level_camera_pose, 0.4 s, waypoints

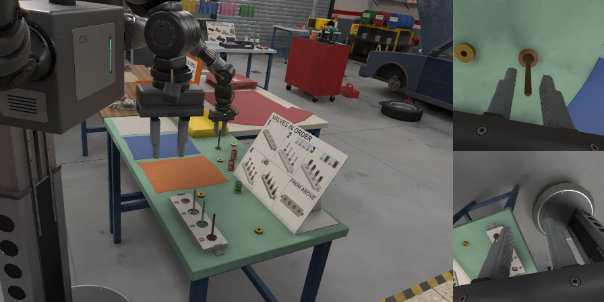R -78 285 612, 0 100 0, -93 0 -36, 36. L 35 623 1569, 0 100 0, -87 0 -50, 28. Base. Camera 697, 4 41 91, 99 -11 0
R481571403500600500407500464036 L509656642500600500413500450028 B500500500

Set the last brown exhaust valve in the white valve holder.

R481571403500600500407500463036 L509657642500600500414500450028 B500500501
